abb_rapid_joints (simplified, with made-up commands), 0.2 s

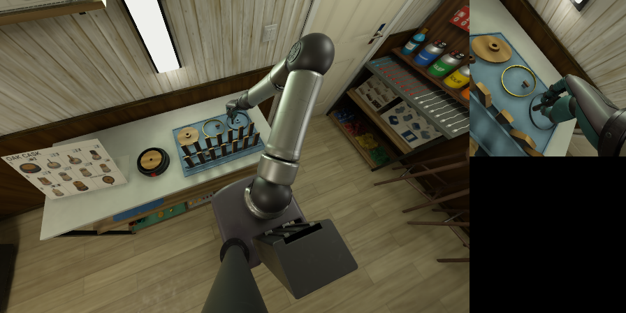R joints 37 52 27 102 81 4 -124, 580 -69 188, 0 0 -100, 94 33 0, 6, tips 15 35 124, 24 54 126, 6 57 125, -10 43 56, -22 42 51. Torso joints 875. Base. Camera 0 129 919, 41 -15 -90, -35 -94 0
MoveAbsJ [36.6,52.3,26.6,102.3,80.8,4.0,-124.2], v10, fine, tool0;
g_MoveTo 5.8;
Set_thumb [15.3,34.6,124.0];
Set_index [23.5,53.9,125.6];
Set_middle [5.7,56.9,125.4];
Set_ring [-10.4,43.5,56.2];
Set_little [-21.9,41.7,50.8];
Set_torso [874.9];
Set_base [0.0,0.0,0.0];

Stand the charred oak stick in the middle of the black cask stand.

MoveAbsJ [36.7,52.3,26.6,102.3,80.8,3.9,-124.2], v300, fine, tool0;
g_MoveTo 0.0;
Set_thumb [16.1,45.7,120.8];
Set_index [22.3,48.9,123.8];
Set_middle [5.5,49.9,122.4];
Set_ring [-10.2,42.9,56.0];
Set_little [-21.2,40.9,51.2];
Set_base [1.6,44.8,0.1];
